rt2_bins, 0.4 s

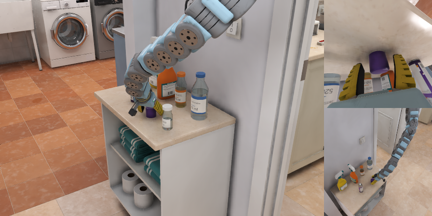R 707 -1 22, 37 -48 -80, 79 61 0, 74. Base. Camera -467 634 678, 78 -45 -43, -51 -86 -1

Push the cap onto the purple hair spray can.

0 128 128 128 128 128 128 160 128 128 128
